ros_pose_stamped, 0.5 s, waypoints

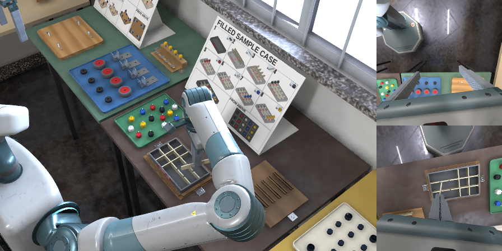R 505 -234 78, 0 -1 -100, 44 90 0, 2. L 352 504 276, 0 0 -100, 0 100 0, 128. Base. Camera -54 -776 1093, 47 49 -74, 71 -70 -1
right_pose: {position: {x: 0.5046, y: -0.2336, z: 0.0777}, orientation: {x: 0.224, y: 0.975, z: -0.003, w: 0.001}}
right_gripper: {position: 0.0018}
left_pose: {position: {x: 0.3522, y: 0.5043, z: 0.2758}, orientation: {x: 0.000, y: -1.000, z: 0.001, w: 0.001}}
left_gripper: {position: 0.1280}
base: {forward: 0.0000, left: 0.0000, turn_left: 0.000}

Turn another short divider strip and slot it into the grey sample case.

right_pose: {position: {x: 0.4855, y: -0.1844, z: 0.0593}, orientation: {x: 0.069, y: 0.998, z: -0.001, w: 0.001}}
right_gripper: {position: 0.0000}
left_pose: {position: {x: 0.3521, y: 0.5044, z: 0.2758}, orientation: {x: 0.000, y: -1.000, z: 0.001, w: 0.001}}
base: {forward: 0.0000, left: 0.0001, turn_left: 0.000}
